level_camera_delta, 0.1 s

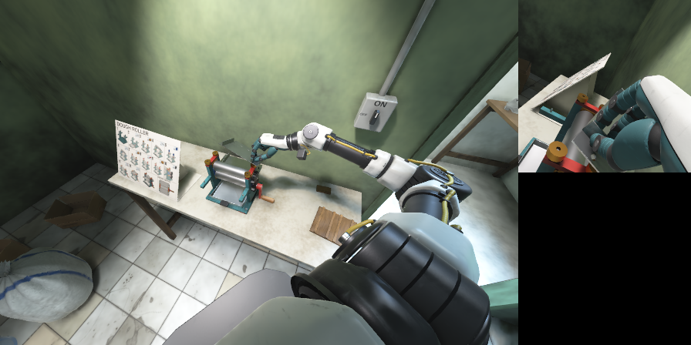R -12 453 495, -56 83 0, -79 -53 32, 0, tips 18 42 123, 22 57 126, 2 50 124, -10 40 63, -21 39 57. Base. Head -34 47. Camera 720, 0 73 68, 100 0 0

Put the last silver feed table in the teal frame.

R469491460509489495501t500521490i498484493m504490494r500500500l500500500 B500500500 E501500
